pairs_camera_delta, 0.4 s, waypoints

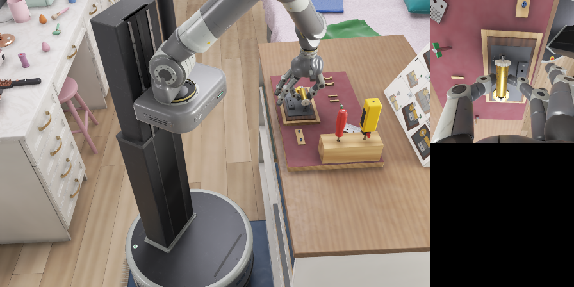R 332 -182 1585, 6 73 68, -100 5 3, 17, tips 0 -22 175, 30 95 176, 0 18 177, -30 95 176. Base. Camera 1066, -6 -73 -68

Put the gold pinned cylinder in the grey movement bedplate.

position x=-1 y=+2 z=+1 rotation rx=+0.0 ry=+0.2 rz=+0.1 grip=-14 thumb thumb_x=+0 thumb_y=+18 thumb_z=-7 index index_x=+0 index_y=+0 index_z=+0 middle middle_x=+0 middle_y=-29 middle_z=-14 ring ring_x=+0 ring_y=+0 ring_z=+0 | base forward=+0 left=+0 turn_left=+0.0
